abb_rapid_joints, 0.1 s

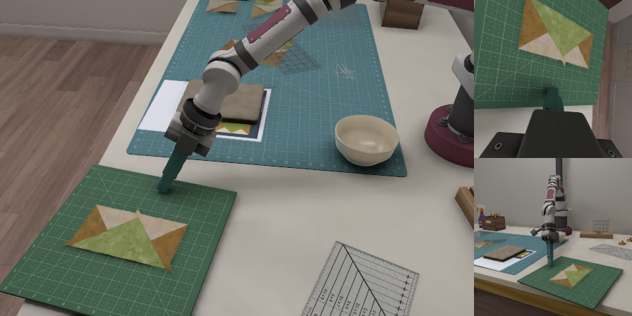R joints 77 67 60 5 27 -86, 170 -628 25, 20 -46 -86, -17 -88 44, 0. Camera 761 -481 605, -76 -2 -65, -2 100 0
MoveAbsJ [76.7,67.1,59.8,5.2,27.5,-86.4], vmax, fine, tool0;
g_MoveTo 0.0;

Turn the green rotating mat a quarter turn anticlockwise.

MoveAbsJ [76.7,67.6,59.4,4.8,27.5,-86.0], vmax, fine, tool0;
